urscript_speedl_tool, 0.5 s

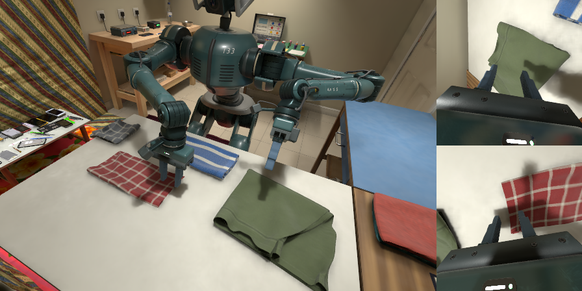R -107 464 412, -9 99 -11, -91 -3 41, 38. L 168 379 405, -25 79 -56, 30 62 73, 51. Base. Camera 1275, 4 62 78, 100 -7 0

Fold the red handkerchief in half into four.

speedl(in_tool([-0.001, 0.011, 0.040, 0.00, -0.02, 0.02]), a=5) # right
rq_move(167) # right
speedl(in_tool([0.000, 0.000, 0.000, 0.00, 0.00, 0.00]), a=5) # left
rq_move(138) # left
set_base([0.000, 0.000, 0.000])
